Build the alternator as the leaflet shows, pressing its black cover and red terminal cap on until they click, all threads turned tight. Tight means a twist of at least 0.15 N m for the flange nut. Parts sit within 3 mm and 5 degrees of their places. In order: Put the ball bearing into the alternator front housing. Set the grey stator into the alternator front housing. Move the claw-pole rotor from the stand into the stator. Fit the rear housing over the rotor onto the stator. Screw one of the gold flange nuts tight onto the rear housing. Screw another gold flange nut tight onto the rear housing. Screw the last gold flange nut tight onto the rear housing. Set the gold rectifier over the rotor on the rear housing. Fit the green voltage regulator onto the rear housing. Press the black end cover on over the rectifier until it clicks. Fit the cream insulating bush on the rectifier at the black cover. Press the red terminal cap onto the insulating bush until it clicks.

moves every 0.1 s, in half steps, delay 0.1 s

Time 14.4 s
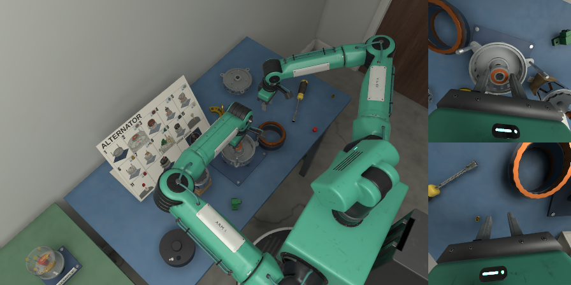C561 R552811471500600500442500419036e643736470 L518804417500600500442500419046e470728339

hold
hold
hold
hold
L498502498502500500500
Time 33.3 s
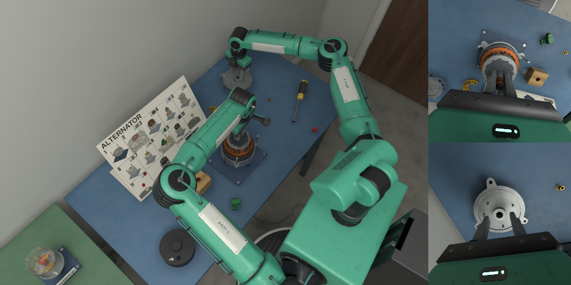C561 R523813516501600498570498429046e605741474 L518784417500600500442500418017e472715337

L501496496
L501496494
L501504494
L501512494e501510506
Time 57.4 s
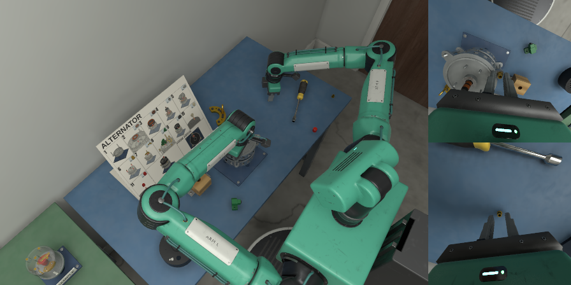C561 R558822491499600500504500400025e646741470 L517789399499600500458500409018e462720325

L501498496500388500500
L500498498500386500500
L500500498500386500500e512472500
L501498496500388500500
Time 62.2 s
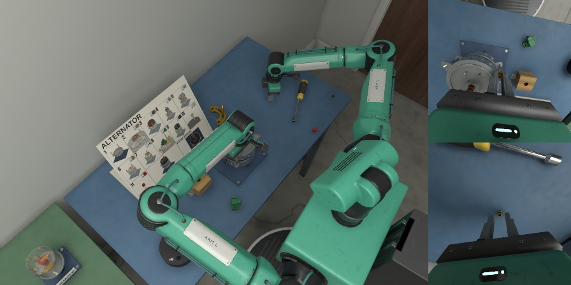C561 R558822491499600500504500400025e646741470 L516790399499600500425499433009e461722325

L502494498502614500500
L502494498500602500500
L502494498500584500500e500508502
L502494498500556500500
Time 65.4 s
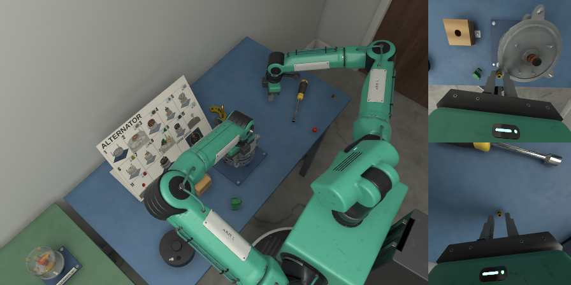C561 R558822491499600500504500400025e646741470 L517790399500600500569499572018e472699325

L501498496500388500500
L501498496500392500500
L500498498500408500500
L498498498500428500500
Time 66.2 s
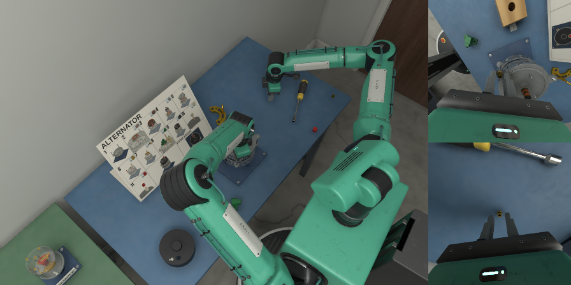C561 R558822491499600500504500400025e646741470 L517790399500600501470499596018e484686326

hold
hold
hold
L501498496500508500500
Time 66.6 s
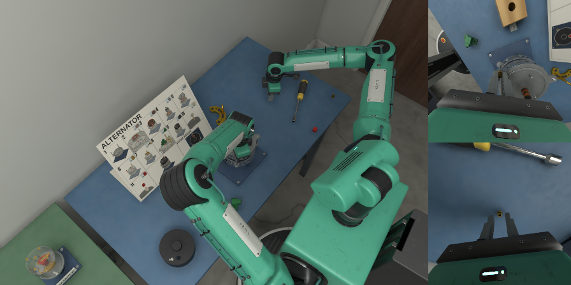C561 R558822491499600500504500400025e646741470 L517790399500600501470499596009e484686326

L503498496500548500500
L503498496500588500500
L502498498500608498500
L502498498500614498500e462546501
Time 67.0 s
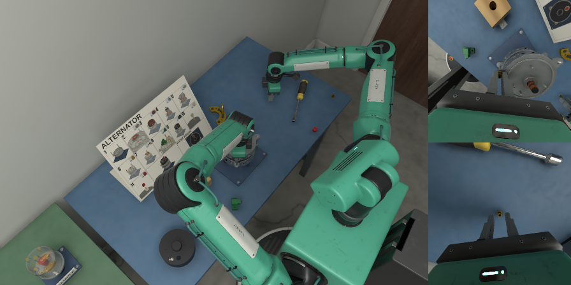C561 R558822491499600500504500400025e646741470 L517790399500600500513500599009e480689325

L502498498502614500500
L502498498502612500500
L502498498500612498500
L502498498500614498500
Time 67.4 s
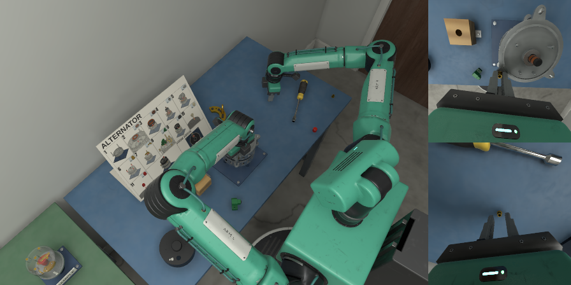C561 R558822491499600500504500400025e646741470 L516790399500600500582500557009e472698325

L502496498502614498500
L502496498502612498500e482536502
L502496498502612498500
L502496498500612500500
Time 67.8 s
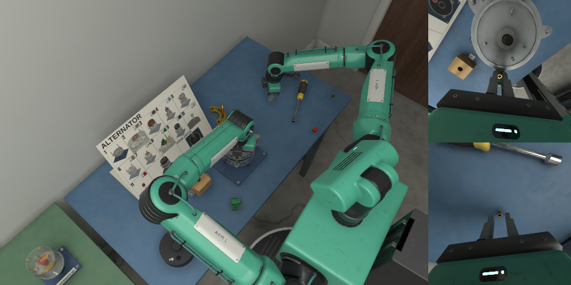C561 R558822491499600500504500400025e646741470 L516790398500600499597500477009e467707325

L502496498500612500500
L504496499500612498500
L504496499500614498500e490530503
L504496499502614498500
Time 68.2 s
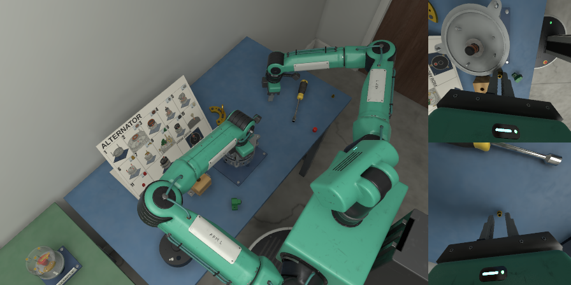C561 R558822491499600500504500400025e646741470 L516790399499600499549500413009e464714325

L504496499502612498500
L504496499500612498500
L504496499500614500500e494524503
L504496499500614500500
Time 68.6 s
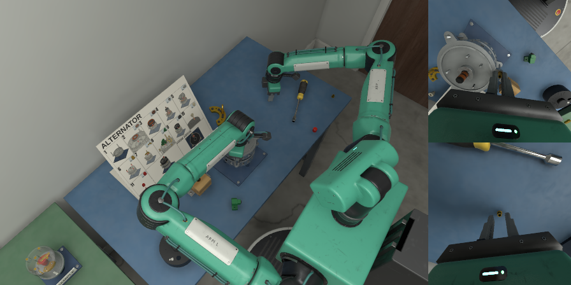C561 R558822491499600500504500400025e646741470 L516790399499600500468500405009e462720325

L504496499500612500500
L502494498500612500500
L502494498500612500500e496520501
L502494498500610500500
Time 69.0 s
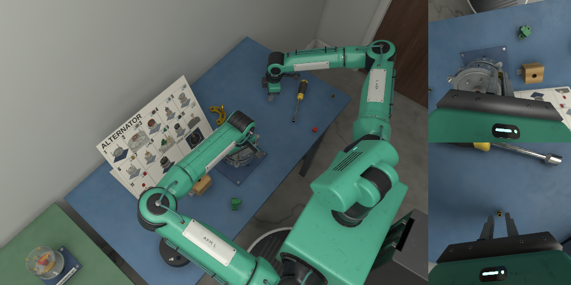C561 R558822491499600500504500400025e646741470 L516790399499600501409499460009e460725325

L502494498500594500500
L502494498500572500500
L502494498500540500500
hold
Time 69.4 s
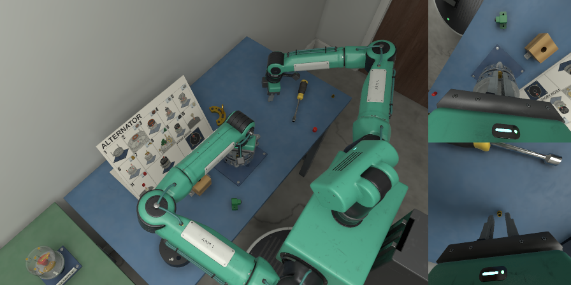C561 R558822491499600500504500400025e646741470 L516790399499600501402499520009e459729325

hold
hold
L502494498500500500510
L502494498500500500509
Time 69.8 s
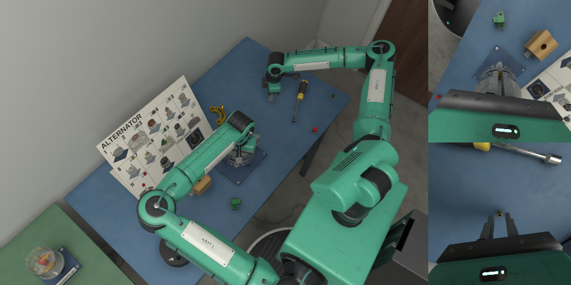C561 R558822491499600500504500400025e646741470 L516790399499600501403499523011e459729325

hold
hold
L501500496500474498500e502492500
L501500496500430498500
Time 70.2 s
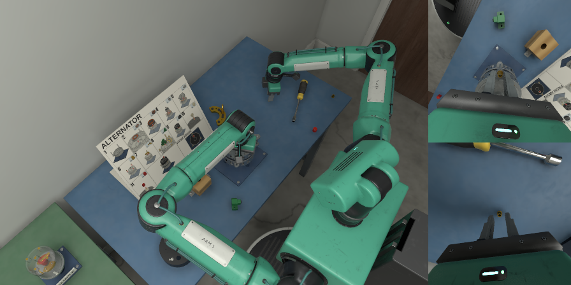C561 R558822491499600500504500400025e646741470 L517790399499600500402499521019e459729326

L500498498502400500500
L501500496500390500500
L501498496500388500500
L500498498500386500500e508478503
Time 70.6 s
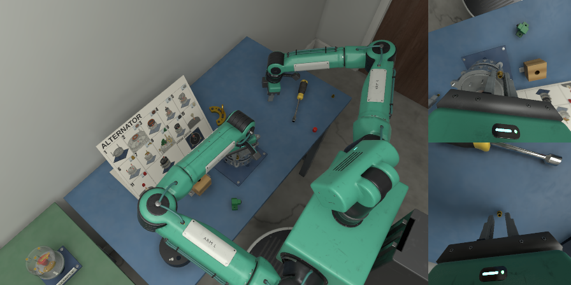C561 R558822491499600500504500400025e646741470 L517790399499600500413500451018e460726325

L500498498500386500500
L501498496500388500500
L503498496500388498500e508480501
L501498496500388500500
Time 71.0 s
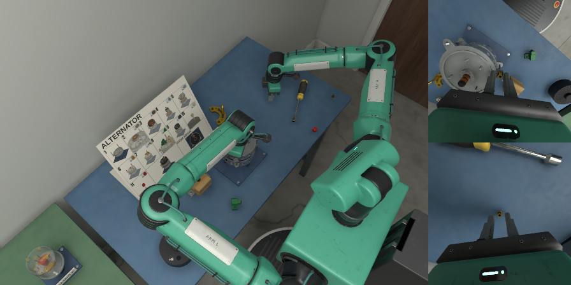C561 R558822491499600500504500400025e646741470 L517790399499600500478500403018e461721325

L500498498500388500500
L501498496500388500500e510472499
L501498496500386500500
L501498496500386500500
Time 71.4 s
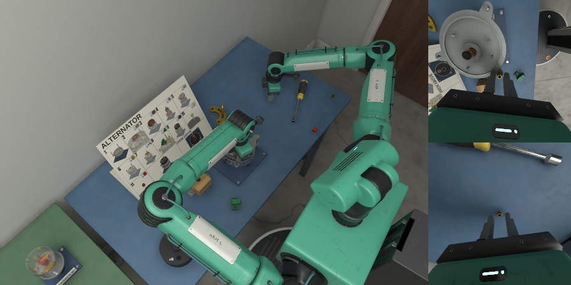C561 R558822491499600500504500400025e646741470 L517790399500600499557500418018e463715325

L500498498500388500500
L500498498500388500500e516468500
L502498498502388500500
L501498496500388500500
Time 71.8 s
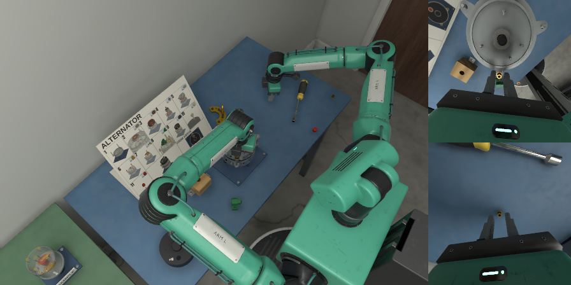C561 R558822491499600500504500400025e646741470 L517790399500600500599500487018e466709325

L501500496500388500500
L501500496500386500500e526462503
L500498498500386500500
L500496498500388500500
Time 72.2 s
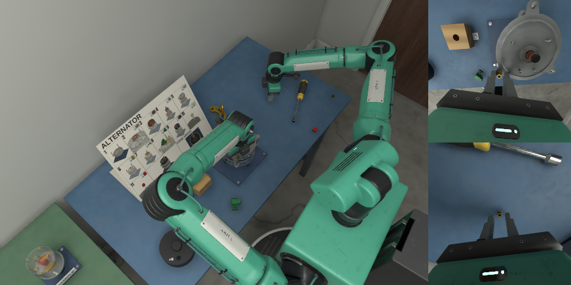C561 R558822491499600500504500400025e646741470 L517790399500600500576500565018e471701325

L501498496500388500500
L501498496500388500500
L500498498500398500500
L500498498500416500500
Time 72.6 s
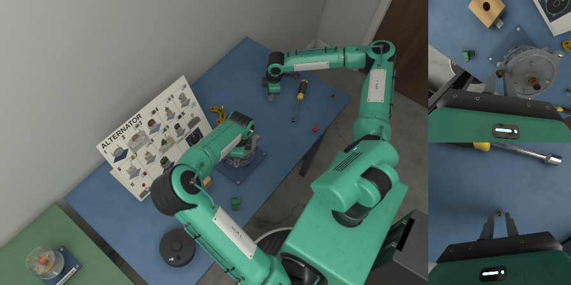C561 R558822491499600500504500400025e646741470 L517790399500600501504499600018e477692325

L500498498500444500500
L501498496500474500500
hold
hold
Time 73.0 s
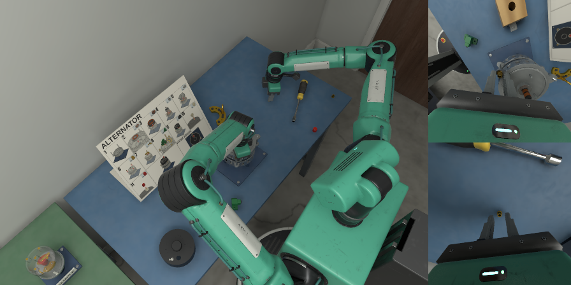C561 R558822491499600500504500400025e646741470 L517790399500600501470499595018e482687325

L500498498500502500482
hold
hold
hold
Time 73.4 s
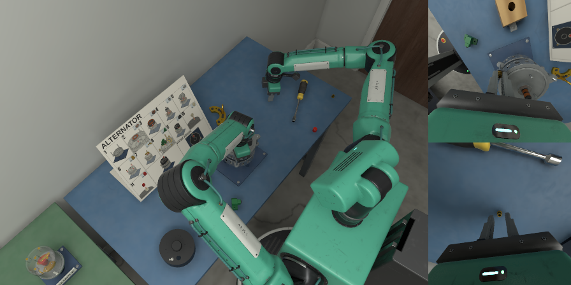C561 R558822491499600500504500400025e646741470 L517790399500600501471499596009e482687325

L501498496500524500500
L501498496500570500500
L503498496500602500500
L502498498500610500500e464544501
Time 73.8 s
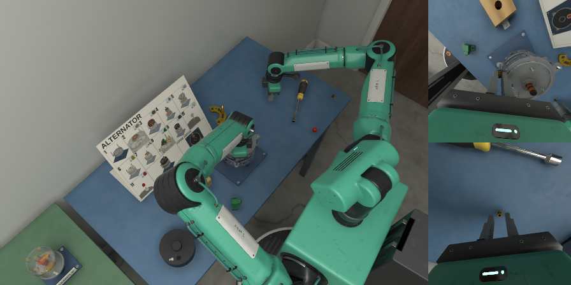C561 R558822491499600500504500400025e646741470 L517790399500600500504500600009e479690325

L502498498500612498500
L502498498500612498500
L502498498502612498500e472542500
L502498498502612498500
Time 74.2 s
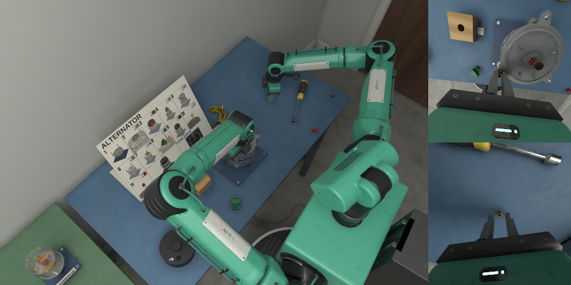C561 R558822491499600500504500400025e646741470 L516790399500600500576500565009e472699325

L502498498502614498500
L502498498500614498500
L502496498500612500500
L502496498502612500500e487532504
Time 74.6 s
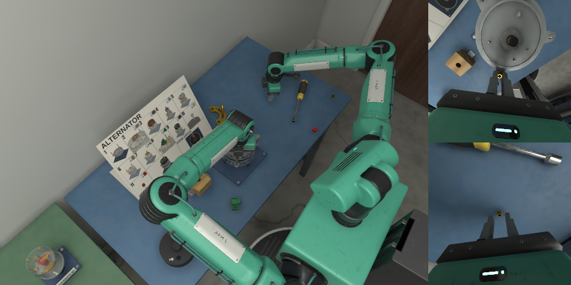C561 R558822491499600500504500400025e646741470 L516790398500600499599500487009e467707325

L502496498502612498500
L504496499500612498500
L504496499500612498500
L504496499500614498500e490530503
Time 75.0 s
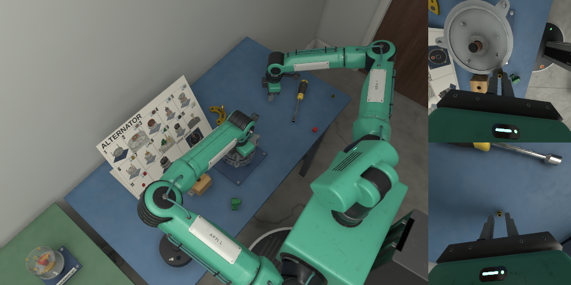C561 R558822491499600500504500400025e646741470 L516790398499600499558500418009e464714325

L504496499500614498500
L504496499500612498500
L504496499500612498500e494526503
L504496499502612500500
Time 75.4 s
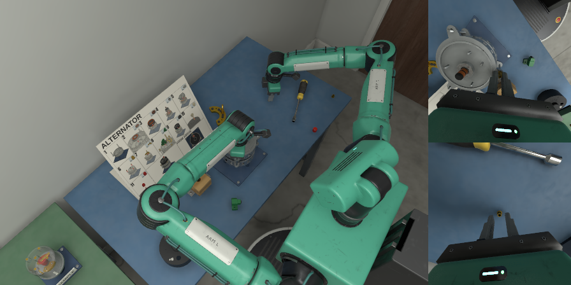C561 R558822491499600500504500400025e646741470 L516790399499600500478499402009e462720325

L504496499502614500500
L504496499500614500500
L504496499500612500500e496520501
L504496499500612498500
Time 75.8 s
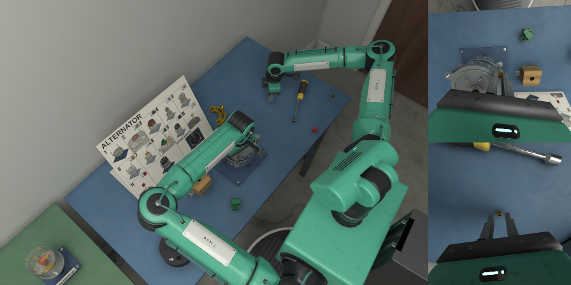C561 R558822491499600500504500400025e646741470 L516790399499600501413499451009e460725325

L502494498500602500500
L502494498500584500500
L502494498500556500500
L502494498500526500500
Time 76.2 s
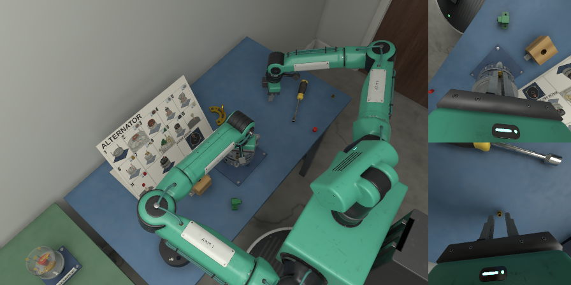C561 R558822491499600500504500400025e646741470 L516790399499600501401499517009e459729325

hold
hold
L502494498500498500510
L502494498500498500509
